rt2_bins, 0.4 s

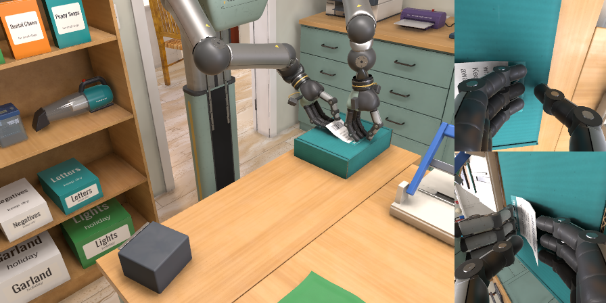R 540 -3 103, 81 3 -59, -58 -3 -81, 19, tips 0 -17 145, 23 16 146, 0 19 146, -23 16 147. L 654 9 87, 17 1 -99, 98 4 17, 10, tips 0 14 145, 23 -13 147, 0 -14 147, -23 -14 147. Base. Camera 1221 -960 706, -67 52 -52, 64 76 -7

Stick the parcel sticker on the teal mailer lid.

0 115 128 128 128 128 128 222 128 128 128 128 128 128 128 127 129 128 129 128 128 128 128 128 128 128 236 128 128 128 128 129 127 128 130 128 128 130 128 128 128 128
